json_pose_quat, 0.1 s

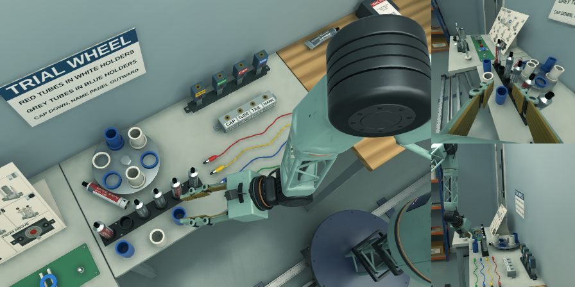R 491 655 1029, 39 67 -63, 86 -51 0, 57. Base. Camera 263 751 2099, 31 -24 -92, -53 -85 4
{"arm": {"position": [0.491, 0.655, 1.029], "rotation": [0.214, -0.784, -0.449, -0.371], "gripper": 0.057}, "base": [0.000, 0.000, 0.000]}

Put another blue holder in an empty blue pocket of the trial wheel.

{"arm": {"position": [0.492, 0.657, 1.023], "rotation": [0.214, -0.784, -0.449, -0.370]}}
